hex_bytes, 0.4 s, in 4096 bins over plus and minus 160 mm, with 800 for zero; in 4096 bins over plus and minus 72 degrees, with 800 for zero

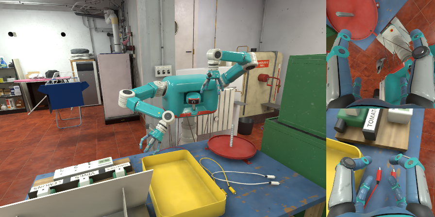R -104 494 833, -58 71 -40, 1 50 87, 47, tips 0 -30 123, 30 0 123, 0 30 123, -30 0 123. L 298 231 1080, 0 100 0, -96 0 -28, 126, tips 0 73 123, 73 0 123, 0 -73 123, -73 0 123. Base. Camera 569, -1 30 95, 100 3 0

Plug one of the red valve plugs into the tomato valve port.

79285E872800800800B2E80083B8047B98008038007B9803847800803800800800800800800000800800800800800800800800800800800800800800800
